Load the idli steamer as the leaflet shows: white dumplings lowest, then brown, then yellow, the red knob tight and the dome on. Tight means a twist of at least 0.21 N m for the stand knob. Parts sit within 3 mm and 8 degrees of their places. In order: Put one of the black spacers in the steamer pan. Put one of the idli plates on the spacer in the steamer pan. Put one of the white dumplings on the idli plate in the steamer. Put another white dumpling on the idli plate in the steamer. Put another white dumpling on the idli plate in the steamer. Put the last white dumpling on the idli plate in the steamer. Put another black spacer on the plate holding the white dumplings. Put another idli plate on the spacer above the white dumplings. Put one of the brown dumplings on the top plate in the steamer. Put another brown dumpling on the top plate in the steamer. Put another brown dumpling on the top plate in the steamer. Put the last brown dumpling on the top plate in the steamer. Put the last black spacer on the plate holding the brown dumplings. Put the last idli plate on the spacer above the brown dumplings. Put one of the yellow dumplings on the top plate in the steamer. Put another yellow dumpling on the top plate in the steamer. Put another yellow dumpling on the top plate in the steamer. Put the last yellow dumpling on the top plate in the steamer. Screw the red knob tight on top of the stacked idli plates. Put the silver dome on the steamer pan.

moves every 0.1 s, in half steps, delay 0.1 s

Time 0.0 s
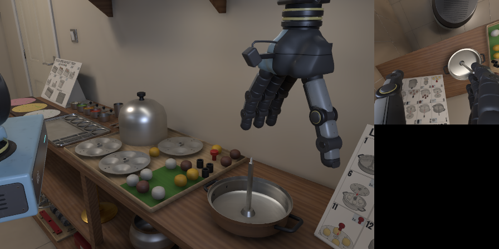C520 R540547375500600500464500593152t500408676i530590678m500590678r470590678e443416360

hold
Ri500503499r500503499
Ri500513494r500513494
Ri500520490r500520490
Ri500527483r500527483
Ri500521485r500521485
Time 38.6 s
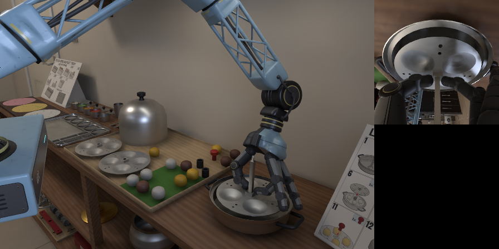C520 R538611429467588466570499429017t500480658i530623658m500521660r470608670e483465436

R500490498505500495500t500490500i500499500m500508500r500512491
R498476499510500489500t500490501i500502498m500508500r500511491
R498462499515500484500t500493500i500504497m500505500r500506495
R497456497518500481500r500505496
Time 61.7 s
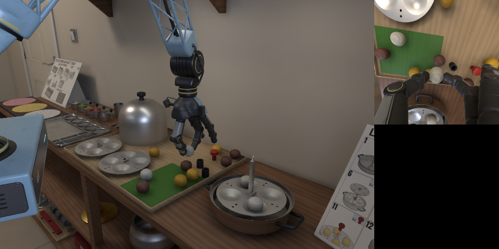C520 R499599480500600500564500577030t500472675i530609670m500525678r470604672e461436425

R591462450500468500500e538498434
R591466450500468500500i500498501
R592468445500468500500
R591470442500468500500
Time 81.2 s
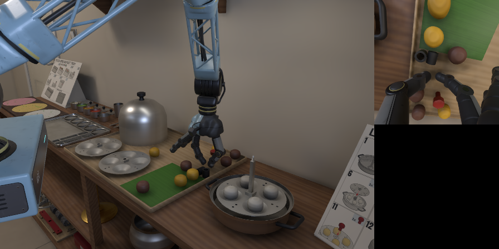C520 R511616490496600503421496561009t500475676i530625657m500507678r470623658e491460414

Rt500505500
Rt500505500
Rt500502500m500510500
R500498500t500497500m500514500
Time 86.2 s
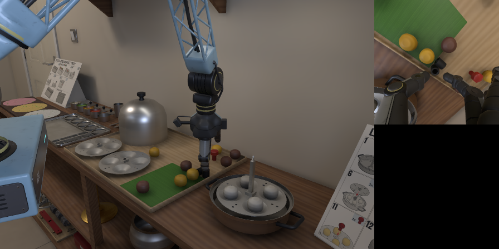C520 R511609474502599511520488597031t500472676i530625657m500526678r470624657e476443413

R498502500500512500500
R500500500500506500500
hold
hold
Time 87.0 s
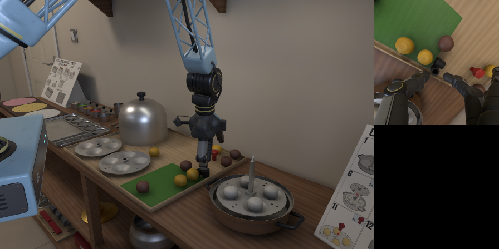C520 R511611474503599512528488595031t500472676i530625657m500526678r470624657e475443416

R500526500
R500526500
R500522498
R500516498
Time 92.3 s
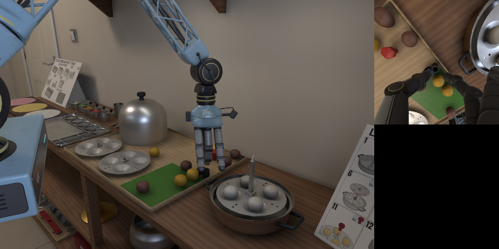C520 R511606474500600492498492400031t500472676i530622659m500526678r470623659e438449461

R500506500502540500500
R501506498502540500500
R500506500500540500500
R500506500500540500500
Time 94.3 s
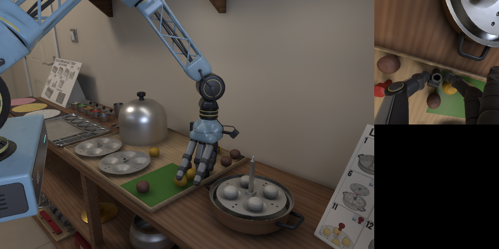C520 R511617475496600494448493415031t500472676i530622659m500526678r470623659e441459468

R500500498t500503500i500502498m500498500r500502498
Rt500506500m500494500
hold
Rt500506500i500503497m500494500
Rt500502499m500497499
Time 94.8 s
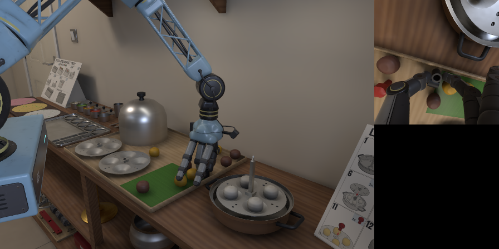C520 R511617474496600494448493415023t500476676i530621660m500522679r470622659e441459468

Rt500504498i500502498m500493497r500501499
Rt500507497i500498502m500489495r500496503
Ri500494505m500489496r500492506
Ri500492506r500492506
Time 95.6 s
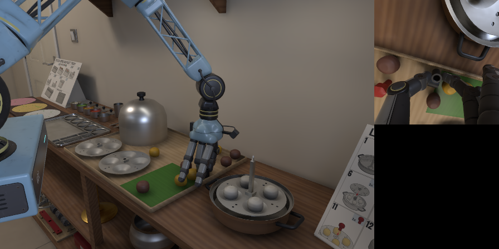C520 R511617474496600494448493415020t500477676i530611668m500520678r470607671e441459468

R505438488500492500500i500495503
R513414478500482500500
R521408466500472500500i500499500r500502498
R527416457500464500500i500498501
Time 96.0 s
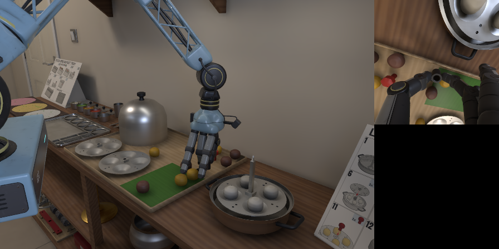C520 R512606472497600494453494412020t500477676i530604672m500520678r470604673e438451463

R529428450498462500500i500497502
R529436450498460500500
R527438450498460500500
R527438450500460500500i500500499
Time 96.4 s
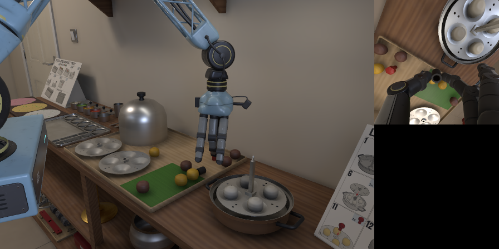C520 R518589462499600494481494402020t500477676i530602674m500520678r470602674e438438450

R529436450500460500500
R529438450498460500500i500499500
R530442452498460500500i500495502
R530448452498460500500
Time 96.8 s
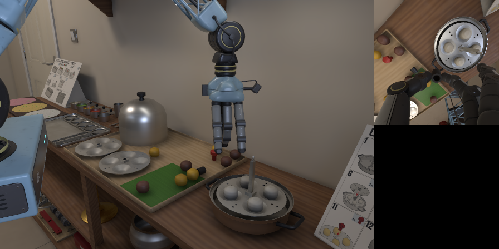C520 R523578453501600494505494400020t500477676i530601673m500520678r470602674e438432441

R529454450500460502500i500495502
R529460450500460502500
R529470450500462500500
R529482450500462500500
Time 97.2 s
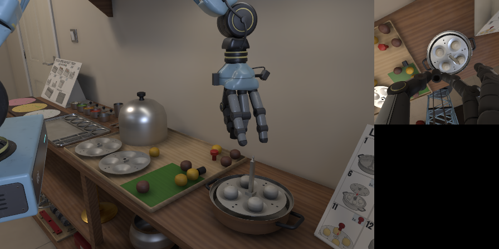C520 R530568442502600494536494407020t500477676i530595676m500520678r470602674e440426428

R527498450498462500500
R530512452500462500500
R525522457500466500500
R520528464500472500500
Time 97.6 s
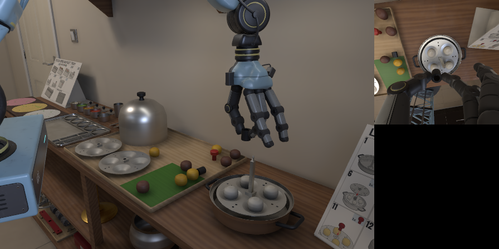C520 R536568433504600495560494420020t500477676i530595676m500520678r470602674e446426422

R515526476500480500500
R509518486500486500500
R504508493
hold
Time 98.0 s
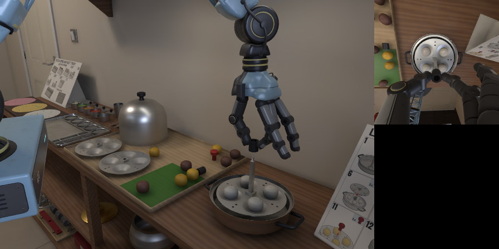C520 R538572428504600495569494428020t500477676i530595676m500520678r470602674e449427421

hold
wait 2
R499504502t500511496i500501499m500485495r500507495
R497510505t500514495i500501500m500481493
R497524505m500480493r500507496
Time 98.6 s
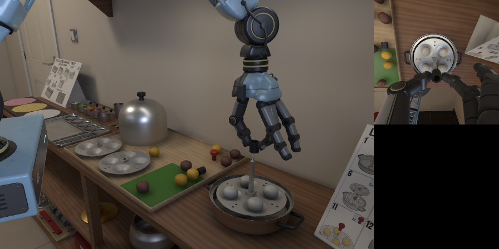C520 R538573428504600495570493429019t500478676i530595676m500520678r470602674e450427421

R500538502i500499501
R502546500
R500550498
R498558500
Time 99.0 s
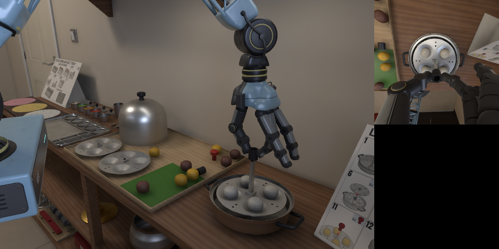C520 R538581429504600495570493429019t500478676i530595676m500520678r470606671e454431424

R498570500
R500578500
R500574500
R500560500
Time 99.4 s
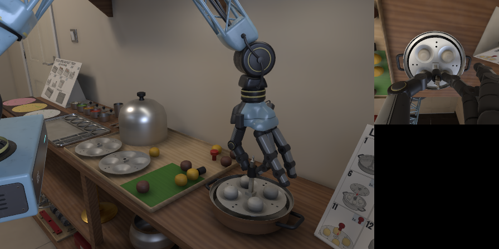C520 R538593429504600495570494429019t500478676i530595676m500520678r470607671e460436426

R500546500
R500528500
hold
hold
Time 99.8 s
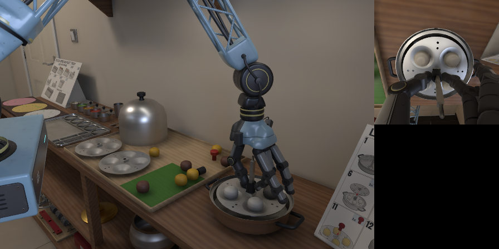C520 R538603429504600495570494429019t500478676i530595676m500520678r470607671e466441428

hold
hold
Rt500509497i500501499m500484494r500502498
Rt500493504i500509495m500504503r500505496
Rt500461508i500517491m500529506r500514490
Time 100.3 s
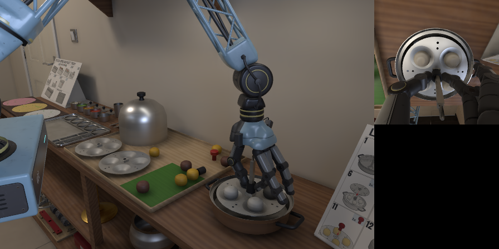C520 R538603429504600495570493429019t500478676i530595676m500521678r470606672e466441428

Rt500441504i500522487m500562502
Rt500443497i500518487m500552499r500511491
Rt500460492i500511491m500535494r500505496
Rm500519495r500505496
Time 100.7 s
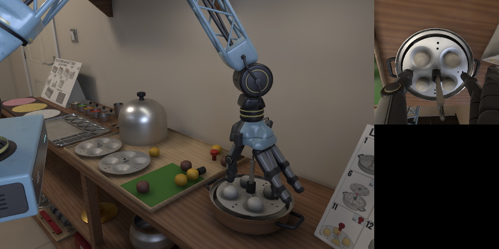C520 R538603429504600495570493429131t500422681i530618662m500576682r470616665e466441428

Ri500507494
Rr500505496
R500492500t500501499m500496499r500506495
R500478500t500506499m500492499
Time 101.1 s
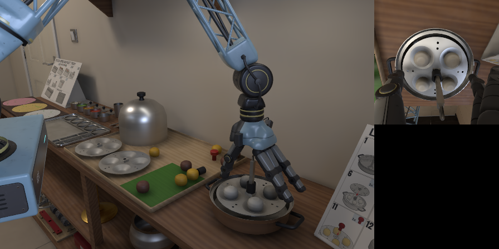C520 R538603429504600495570493429152t500409677i530623658m500590678r470621660e466441428

R500450500t500509499m500490499
R498418500t500510499m500491499
R492396502t500510500m500490500
R482388502t500508500m500490500
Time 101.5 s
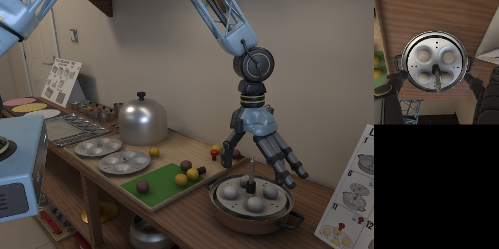C520 R538591429505600495570493429134t500420676i530625657m500577678r470623659e461436426

R462396505t500507500m500489501
R438408508500500502500t500506499m500489500
R413428516t500507499m500489500
R399450524t500507500m500489500
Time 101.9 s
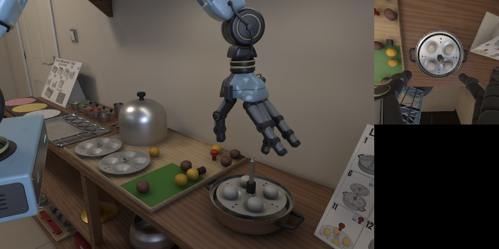C520 R529571430505600496570494429112t500428676i530625657m500563678r470623658e445424420

R391472534t500508500m500489500
R391488544501500504500t500509500m500489500
R393502554t500509500m500489496
R397512561501500504500t500509500m500489491
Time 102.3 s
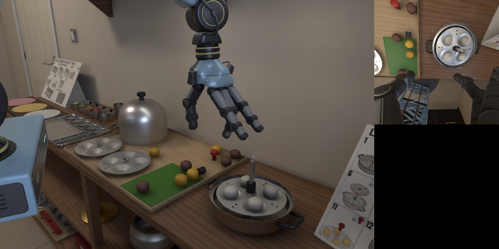C520 R508566437504600497570495428089t500437676i530625657m500550678r470623658e428416414

R401520567t500509500m500489486
R405524570501502504500t500509500m500490486
R412528572t500509498m500490491
R415530575t500510493m500496496
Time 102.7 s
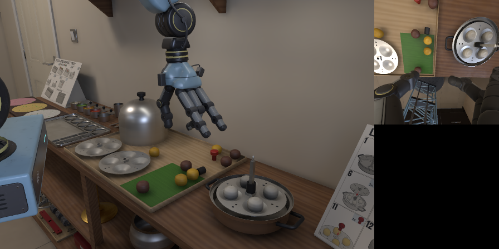C520 R487571452503600497569496428061t500449676i530625657m500533661r470623658e419414417

R415532577502500501500t500511488m500497499
R417534577t500511485m500497500
R419538577503500503500t500510488
R420542578t500509493
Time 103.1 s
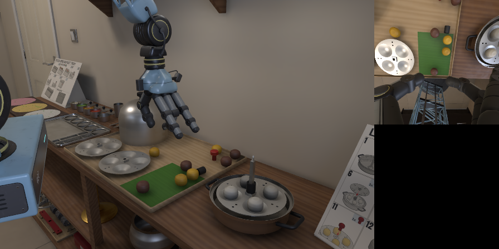C520 R470577468502600497569497427042t500464660i530625657m500529660r470623658e414417425

R422544578t500500503i500499500m500497499r500501499
R421544576504500501500t500501504i500497503m500489496r500498501
R423544576504500501500t500497499i500501499m500500501r500502498
R423546576t500501497i500501499m500503501r500503497
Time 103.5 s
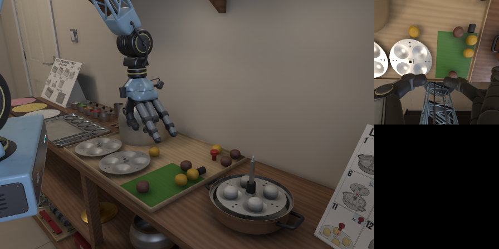C520 R456585482501600499569498427034t500466661i530624658m500523658r470620661e411420433

R423552574502500501500t500502498
R426558571t500504499i500502498r500505496
R440564557i500504496
R460568538502500501500
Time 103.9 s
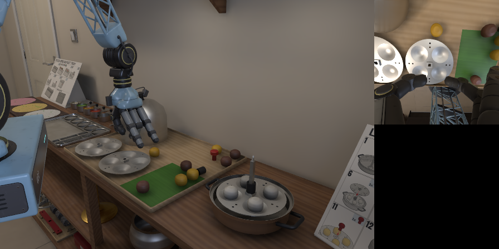C520 R440598498501600499569499427036t500468658i530622660m500528660r470624658e405429450

R480560519r500501499
R495544505
R500524500i500503497
hold
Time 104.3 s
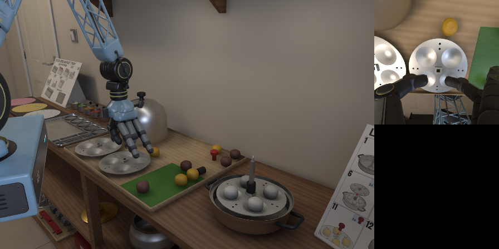C520 R437608500500600499569499427035t500469658i530622660m500528660r470625657e407435457

hold
hold
R502500500
hold
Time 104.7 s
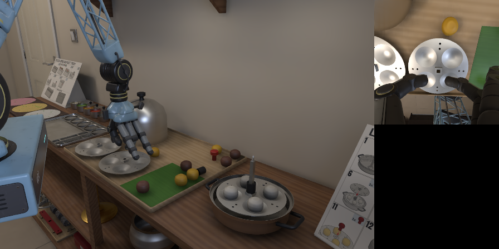C520 R437608500500600500569500427035t500469658i530621660m500528660r470625657e407435457

Ri500503497
R502500500
hold
Ri500503497
hold
Ri500503497
R500504498i500503497
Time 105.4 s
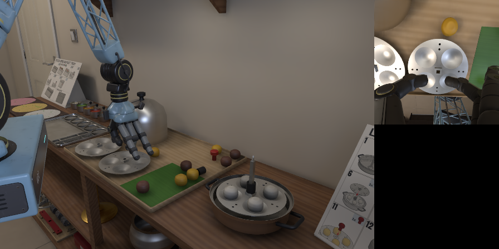C520 R437608500500600500569500427035t500469658i530619662m500528660r470625657e407435457

R499516494i500503497
R498530492i500503497
R498544492i500503497
R499548494
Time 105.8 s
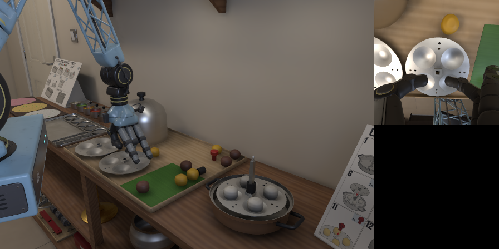C520 R437613499500600500569500427035t500469658i530616664m500528660r470625657e409439460

R501544496i500505496
R501532498i500506495
R500520498i500506495
R500512498i500505496
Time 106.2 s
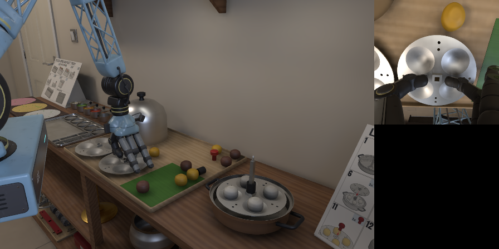C520 R437620499500600500569500427035t500469658i530618662m500528660r470625657e412443464

Ri500505496
Ri500504496
R500500500t500500501m500501501
Ri500503497
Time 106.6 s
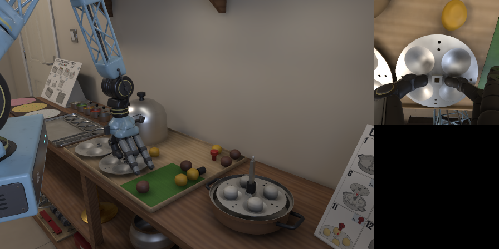C520 R437621498500600500569500427035t500470657i530621660m500528659r470625657e413444465

Rt500501501m500499501
Rt500505500i500504496m500496500
Rm500495500
Rm500495500
Rt500503500m500495500
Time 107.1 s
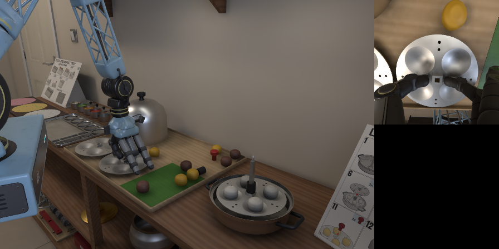C520 R437621499500600500569500427028t500473658i530621661m500525660r470625657e413444465

Rm500495500
Rt500503500m500500501
Rt500503500m500501500
Rt500504500
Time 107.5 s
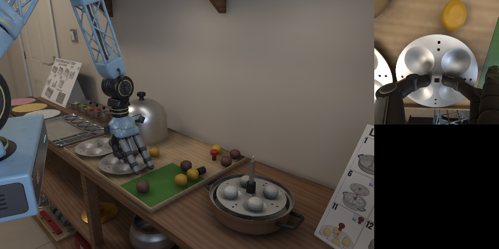C520 R437621498500600500569500427022t500476658i530620661m500521660r470625657e413443465

Rt500504500
Rt500504500
Rt500500501
Rt500503498i500503497m500491497r500497502
Rt500508495i500499500m500483492r500494505
Rt500513492i500496503m500477487r500493506
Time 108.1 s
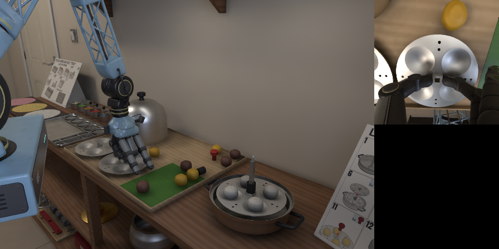C520 R437621499500600500569500427018t500480658i530620662m500521660r470624658e413444465

Rt500512493i500495504m500479488r500492506
Rt500513493i500496503m500479488r500492506
R500492500i500497502r500492506
R500480500t500513493r500492505
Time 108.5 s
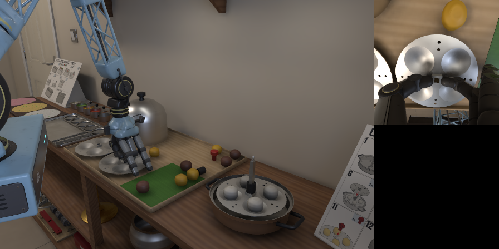C520 R437621499500600500569500427015t500481657i530611668m500519659r470614665e413444465

R501458498i500499500r500492505
R507440494r500492505
R526428481r500492505
R549426466
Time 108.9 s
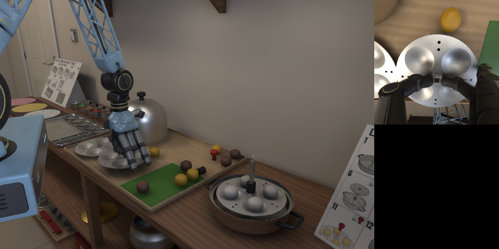C520 R438612498500600500569500427015t500481657i530604673m500519659r470604672e410436457

R574436450
R583448441
R588456438
R588458438
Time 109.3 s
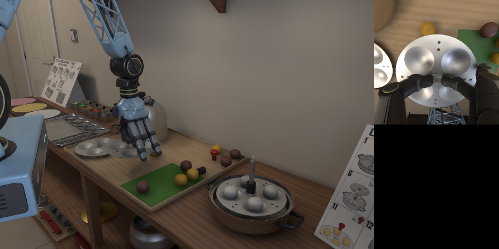C520 R452600488500600500569500427015t500481657i530603673m500519659r470601674e416428445

R588458436
R588458438
R588456438500498500500
R588458438
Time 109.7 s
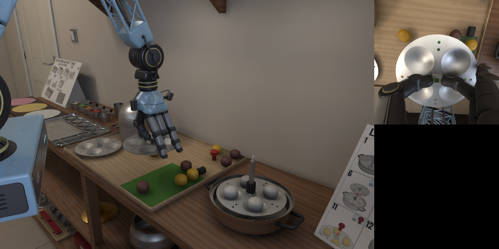C520 R468593477500600500569500427015t500481657i530603673m500519659r470601674e422425437

R588458438
R588460438
R591460440
R590460438
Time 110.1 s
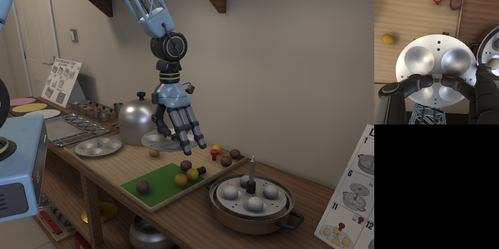C520 R485584465500600501569501428015t500481657i530603673m500519659r470601674e428421428

R590464438
R590466436
R590470436
R592472435
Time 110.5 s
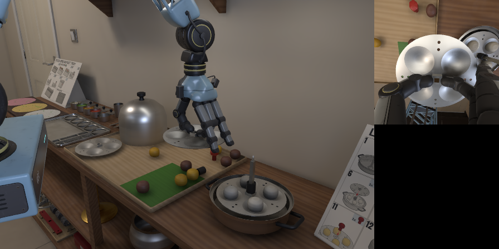C520 R503577452500600501569501428015t500481657i530603673m500519659r470601674e434420421

R592478437
R592484435498498500500
R590490436
R585496441
